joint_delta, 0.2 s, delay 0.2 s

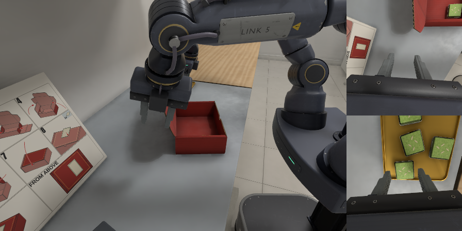R joints 5 29 -14 86 -15 51 4, 531 -368 50, 16 -4 -99, -23 -97 0, 57. L joints -17 36 -27 58 15 78 -101, 606 205 203, 19 -30 -94, -98 2 -21, 42. Torso joints 441. Base. Camera 550 616 468, 4 -85 -53, -100 -3 -2

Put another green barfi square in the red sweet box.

R511519500514501463494500 L500500500500500500500500 B500500500
